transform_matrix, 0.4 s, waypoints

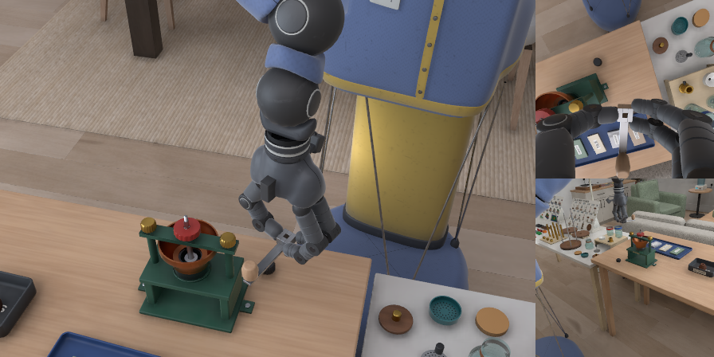R 733 -19 217, 0 0 -100, 24 97 0, 15, tips 0 -19 157, 15 19 159, -15 18 160. Camera 1332 227 925, -68 -31 -67, -41 91 0
matrix: -0.971 0.240 0.000 0.733 0.240 0.971 0.004 -0.019 0.001 0.004 -1.000 0.217; gripper: 0.015; thumb: 0.000 -0.019 0.157; index: 0.015 0.019 0.159; middle: -0.015 0.018 0.160

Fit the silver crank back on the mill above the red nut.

matrix: -0.992 -0.127 -0.007 0.739 -0.127 0.992 -0.004 -0.171 0.007 -0.003 -1.000 0.247; gripper: 0.001; thumb: 0.000 -0.010 0.153; index: 0.015 0.010 0.155; middle: -0.015 0.008 0.155
